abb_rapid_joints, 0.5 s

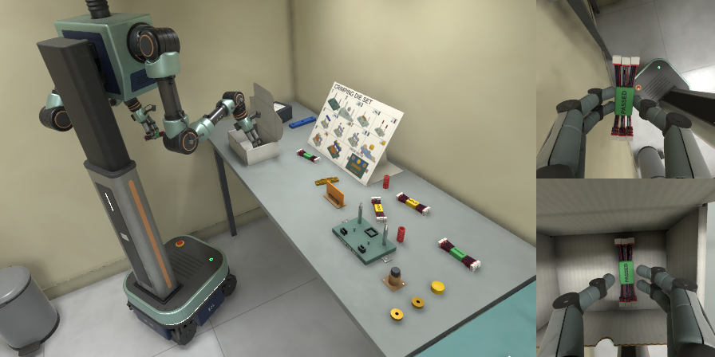R joints -11 4 112 -4 -86 120, 414 -288 56, 25 -14 -96, -49 -87 0, 29, tips 0 -24 145, 12 23 146, -12 23 146. L joints -44 -2 137 11 -81 40, 237 183 81, 21 -21 -95, -74 -68 -1, 20, tips 0 16 145, 12 -20 146, -12 -20 146. Torso joints 820. Base. Camera -677 -1191 815, 65 51 -56, 56 -82 -9
T_ROB_R: MoveAbsJ [-10.9,4.2,111.9,-4.1,-86.3,120.4], vmax, fine, tool0;
T_ROB_R: g_MoveTo 29.4;
T_ROB_R: Set_thumb [0.0,-23.7,145.3];
T_ROB_R: Set_index [11.5,22.8,146.4];
T_ROB_R: Set_middle [-11.5,22.9,146.4];
T_ROB_L: MoveAbsJ [-43.7,-2.0,136.7,11.4,-81.1,40.4], vmax, fine, tool0;
T_ROB_L: g_MoveTo 19.6;
T_ROB_L: Set_thumb [0.0,16.3,145.3];
T_ROB_L: Set_index [11.5,-20.3,146.4];
T_ROB_L: Set_middle [-11.5,-20.3,146.4];
Set_torso [820.2];
Set_base [0.0,0.0,0.0];

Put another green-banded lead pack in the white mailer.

T_ROB_R: MoveAbsJ [-13.3,16.4,126.8,3.4,-101.4,117.9], vmax, fine, tool0;
T_ROB_R: g_MoveTo 54.8;
T_ROB_R: Set_thumb [0.0,-36.6,145.2];
T_ROB_R: Set_index [11.5,35.7,146.3];
T_ROB_R: Set_middle [-11.5,35.9,146.4];
T_ROB_L: MoveAbsJ [-43.7,-2.3,136.8,11.3,-81.2,40.2], vmax, fine, tool0;
T_ROB_L: g_MoveTo 4.9;
T_ROB_L: Set_thumb [0.0,1.4,138.5];
T_ROB_L: Set_index [11.5,-6.3,141.4];
T_ROB_L: Set_middle [-11.5,-6.3,141.4];
Set_base [0.0,0.2,0.0];
